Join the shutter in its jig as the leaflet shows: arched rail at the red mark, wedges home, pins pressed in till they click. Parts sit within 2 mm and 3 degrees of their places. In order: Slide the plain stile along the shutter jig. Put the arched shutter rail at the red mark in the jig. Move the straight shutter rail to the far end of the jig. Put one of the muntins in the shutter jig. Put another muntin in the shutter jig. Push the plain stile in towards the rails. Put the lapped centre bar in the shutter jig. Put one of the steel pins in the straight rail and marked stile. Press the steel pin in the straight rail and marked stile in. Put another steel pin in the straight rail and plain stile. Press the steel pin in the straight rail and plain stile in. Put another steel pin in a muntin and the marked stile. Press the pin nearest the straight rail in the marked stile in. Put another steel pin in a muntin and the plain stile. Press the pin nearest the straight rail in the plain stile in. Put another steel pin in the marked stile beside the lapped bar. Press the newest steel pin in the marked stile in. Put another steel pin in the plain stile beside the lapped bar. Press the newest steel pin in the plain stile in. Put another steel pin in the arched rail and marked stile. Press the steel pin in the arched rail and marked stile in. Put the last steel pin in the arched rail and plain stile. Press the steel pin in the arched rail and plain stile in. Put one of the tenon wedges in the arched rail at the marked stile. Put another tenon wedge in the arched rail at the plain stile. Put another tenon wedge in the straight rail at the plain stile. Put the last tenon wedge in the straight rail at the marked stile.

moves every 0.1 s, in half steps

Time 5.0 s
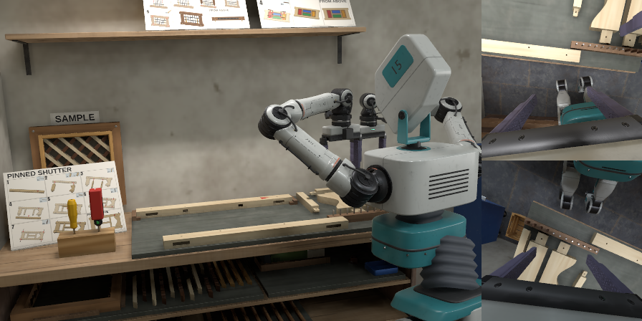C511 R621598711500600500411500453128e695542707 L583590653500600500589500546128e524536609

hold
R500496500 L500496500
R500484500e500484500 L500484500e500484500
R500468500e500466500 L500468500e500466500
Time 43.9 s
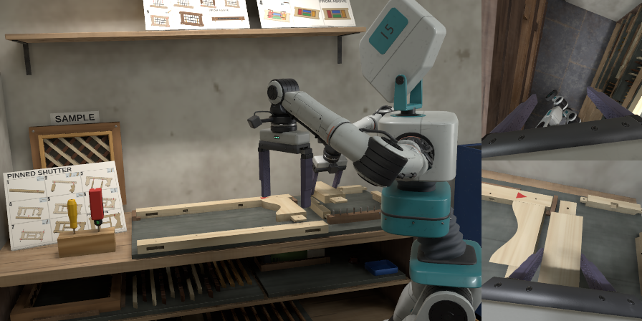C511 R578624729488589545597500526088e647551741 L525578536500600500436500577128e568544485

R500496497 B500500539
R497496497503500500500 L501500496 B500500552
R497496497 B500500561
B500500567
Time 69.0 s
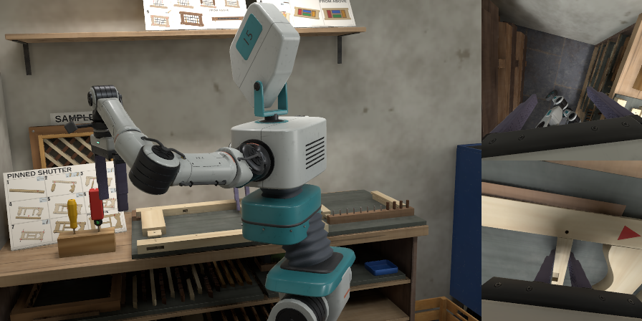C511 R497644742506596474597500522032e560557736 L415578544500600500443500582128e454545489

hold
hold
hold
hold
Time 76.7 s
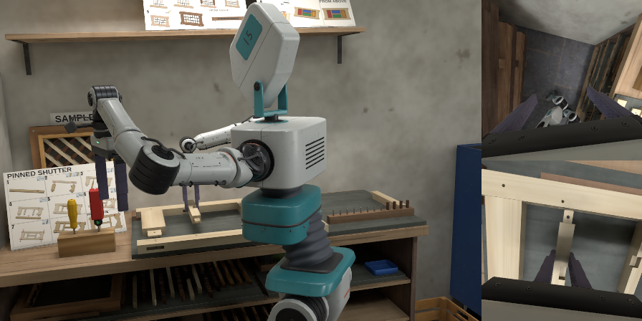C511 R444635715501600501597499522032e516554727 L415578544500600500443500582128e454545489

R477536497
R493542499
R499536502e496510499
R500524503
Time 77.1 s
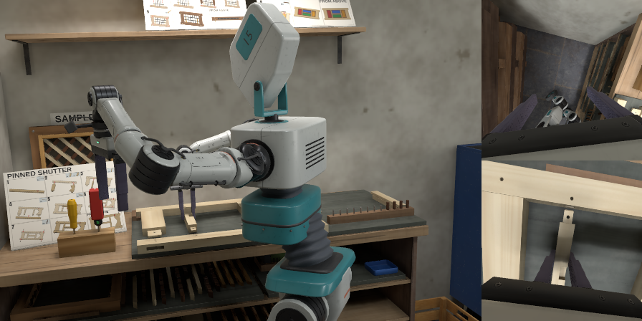C511 R441644714500600501597500523032e512557725 L415578544500600500443500582128e454545489

R500510500
hold
hold
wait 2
R500500503
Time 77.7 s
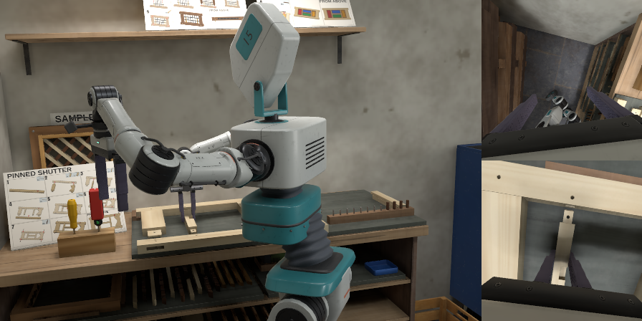C511 R440645714500600501597500523032e512558725 L415578544500600500443500582128e454545489

R501500506
R500500510
R499500512
R497500510
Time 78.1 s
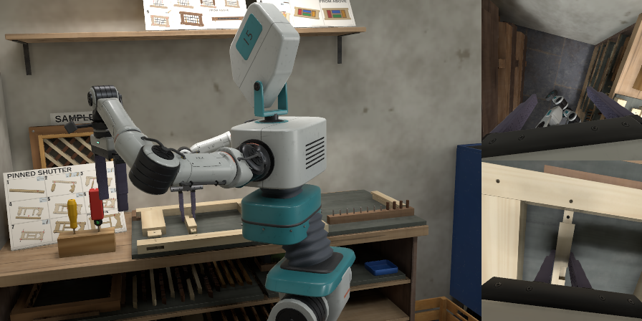C511 R440645716500600501597500523032e512558725 L415578544500600500443500582128e454545489

R498500509
R497500510
R499500512
R498500509
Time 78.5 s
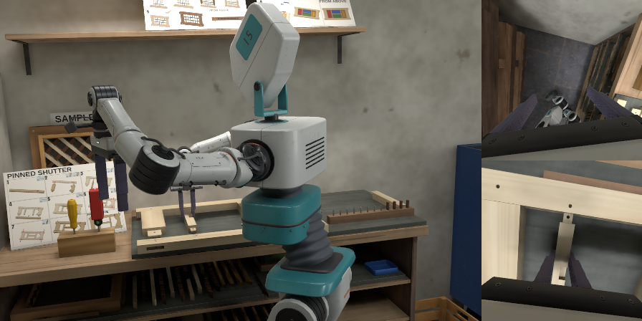C511 R440645719500600501597500523032e512558725 L415578544500600500443500582128e454545489

R497500510
R497500510
R497500510
R497500510
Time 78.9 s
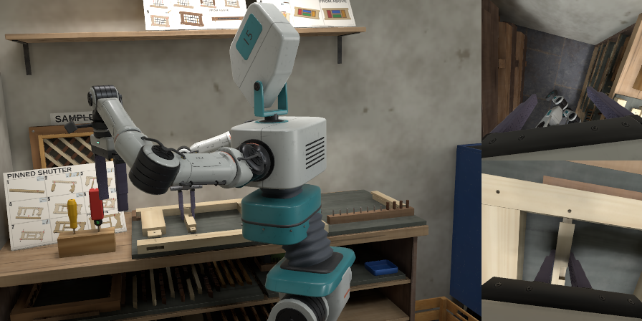C511 R439645721500600501597500523032e512559725 L415578544500600500443500582128e454545489

R497500510
R498500509
R498500509
R499500512
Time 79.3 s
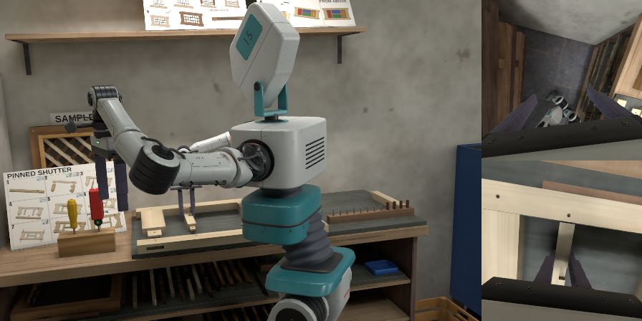C511 R439645723500600501597500523032e512559725 L415578544500600500443500582128e454545489

R496500512
R497500510
R496500515
R495500516
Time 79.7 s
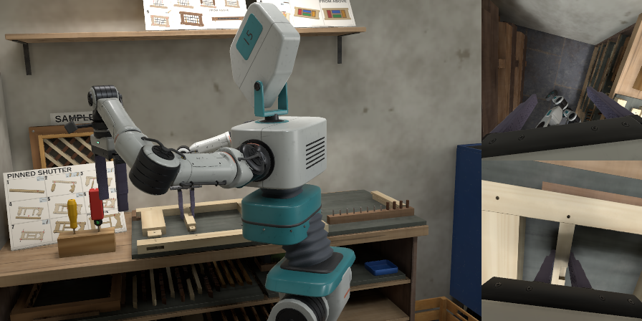C511 R439645723500600500597500522032e511559724 L416578544500600500443500582128e454545489

R499502502
hold
hold
hold
hold
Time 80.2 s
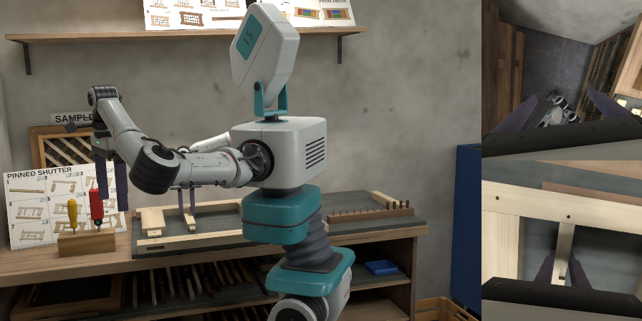C511 R439645723500600500597500522032e512559724 L415578544500600500443500582128e454545489

hold
R499500502
R499500502502500501516
hold
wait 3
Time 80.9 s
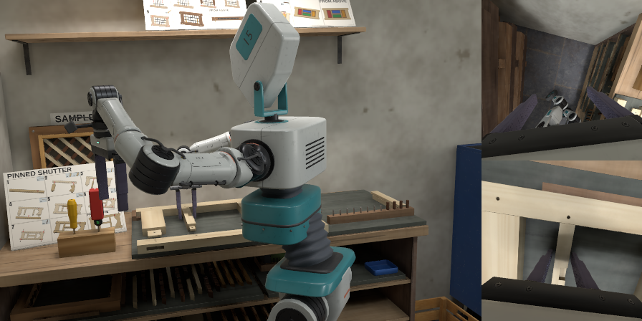C511 R439645724500600500597500522048e512559725 L415578544500600500443500582128e454545489

hold
R500490500
R500478500
R501462498
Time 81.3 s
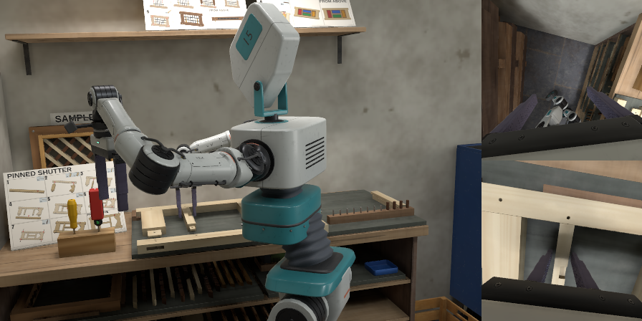C511 R439642724500600501597500522048e512558725 L415578544500600500443500582128e454545489

R504452495501498498522
R515456481501488498500
R529468462501474496500
R547480443501460493500
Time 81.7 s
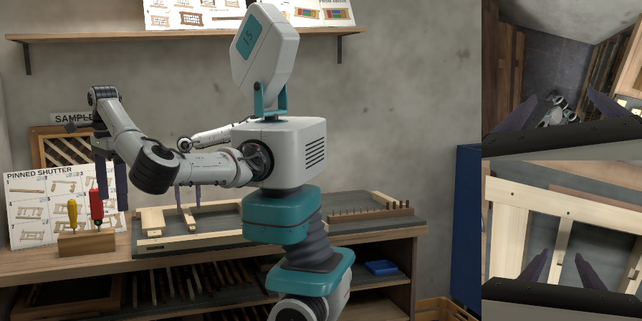C511 R442633719501600501595499532070e515553726 L415578544500600500443500582128e454545489

R559492424499448489500
R567500413497442488500
R570504410497440488500
R570504410497438488500e498494499
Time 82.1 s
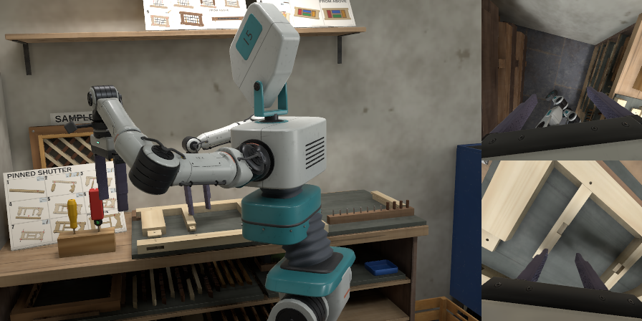C511 R456633701508600503573492568070e519552728 L415578544500600500443500582128e454545489

R570504410495438486500e489494494
R571504408494440485500e488494493
R571504408491440485500
R570504410491440485500
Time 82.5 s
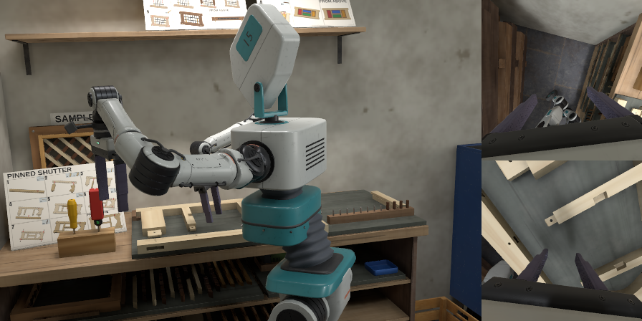C511 R472633682515599505533490594070e516550727 L415578544500600500443500582128e454545489

R566504412490442487500
R561504421490448487500
R553504432490456487500
R542506446493466489500
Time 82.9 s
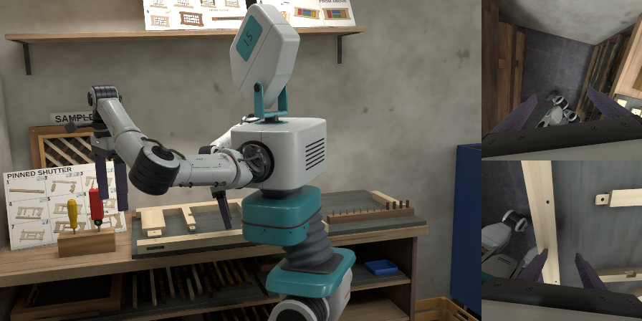C511 R485634664522597506493495600070e509552722 L415578544500600500443500582128e454545489

R532508459493474492500
R522508472494482495500
R512506484497490498500
R505504494
